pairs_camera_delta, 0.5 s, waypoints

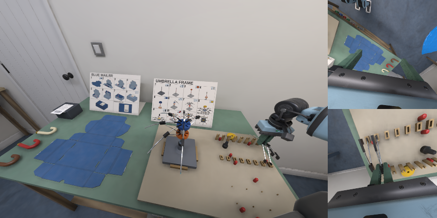R 484 164 540, 0 81 59, -99 -10 13, 8. L -513 7 101, 0 81 59, -98 13 -17, 110. Base. Head -12 36. Camera 1357, 0 -81 -59

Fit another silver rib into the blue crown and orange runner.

R: position x=+0 y=-13 z=-10 grip=-8 | L: position x=+0 y=+0 z=+0 | base forward=+0 left=+0 turn_left=+0.0
